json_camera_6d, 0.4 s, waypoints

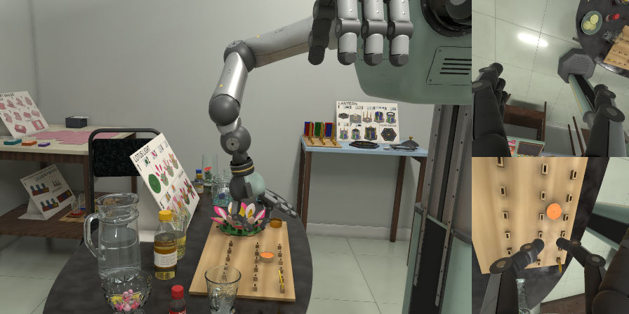R 53 178 1067, 23 94 25, 97 -25 5, 17, tips 0 -18 145, 23 103 129, 0 16 147, -23 101 131. L 106 -109 412, -3 97 22, -13 -22 97, 126, tips 0 76 145, 23 -74 147, 0 -74 147, -23 -74 147. Base. Camera 530, 3 -97 -22
{"right": {"position": [0.053, 0.178, 1.067], "rotation": [-0.113, -0.230, 0.967, 0.967, -0.251, 0.053], "gripper": 0.017, "thumb": [0.000, -0.018, 0.145], "index": [0.023, 0.103, 0.129], "middle": [0.000, 0.016, 0.147], "ring": [-0.023, 0.101, 0.131]}, "left": {"position": [0.106, -0.109, 0.412], "rotation": [-0.991, 0.000, -0.135, -0.131, -0.224, 0.966], "gripper": 0.126, "thumb": [0.000, 0.076, 0.145], "index": [0.023, -0.074, 0.147], "middle": [0.000, -0.074, 0.147], "ring": [-0.023, -0.074, 0.147]}, "base": [0.000, 0.000, 0.000]}

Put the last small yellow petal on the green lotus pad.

{"right": {"position": [0.092, 0.230, 0.954], "rotation": [0.066, -0.216, 0.974, 0.972, -0.207, -0.112], "gripper": 0.017, "thumb": [0.000, -0.019, 0.145], "index": [0.023, 0.102, 0.130], "middle": [0.000, 0.017, 0.147], "ring": [-0.023, 0.103, 0.129]}, "left": {"position": [0.106, -0.109, 0.411], "rotation": [-0.991, -0.002, -0.135, -0.131, -0.224, 0.966], "gripper": 0.126, "thumb": [0.000, 0.076, 0.145], "index": [0.023, -0.074, 0.147], "middle": [0.000, -0.074, 0.147], "ring": [-0.023, -0.074, 0.147]}, "base": [0.000, 0.000, 0.000]}
